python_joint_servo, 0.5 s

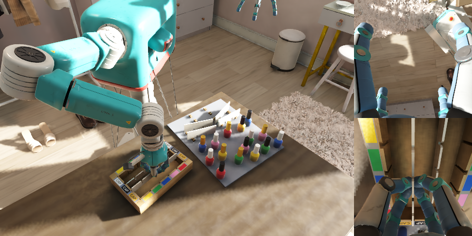R joints 58 113 -78 122 98 -62 -87, 299 -506 50, -2 0 -100, -33 94 1, 1, tips 0 -7 122, 7 0 122, 0 7 123, -8 0 122. L joints 115 57 -82 87 -63 98 -35, 476 194 302, 0 0 -100, 0 -100 0, 126, tips 0 73 123, 73 0 123, 0 -73 123, -73 0 123. Torso joints 374. Base. Camera 518 -907 692, -25 69 -68, 94 33 -1
right.servo_j([1.021, 1.969, -1.368, 2.133, 1.705, -1.089, -1.523])
right.gripper.move(0.001)
right.move_thumb(0.000, -0.007, 0.122)
right.move_index(0.007, 0.000, 0.122)
right.move_middle(0.000, 0.007, 0.123)
right.move_ring(-0.008, 0.000, 0.122)
left.servo_j([2.000, 0.995, -1.438, 1.518, -1.098, 1.711, -0.609])
left.gripper.move(0.126)
left.move_thumb(0.000, 0.073, 0.123)
left.move_index(0.073, 0.000, 0.123)
left.move_middle(0.000, -0.073, 0.123)
left.move_ring(-0.073, 0.000, 0.123)
torso.move(0.374)
base.move(0.000, 0.000, 0.000)

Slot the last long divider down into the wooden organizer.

right.servo_j([0.984, 1.940, -1.394, 2.119, 1.676, -1.027, -1.520])
right.gripper.move(0.000)
right.move_thumb(0.000, 0.008, 0.112)
right.move_index(-0.016, -0.001, 0.106)
right.move_middle(-0.001, -0.017, 0.106)
right.move_ring(0.015, -0.001, 0.105)
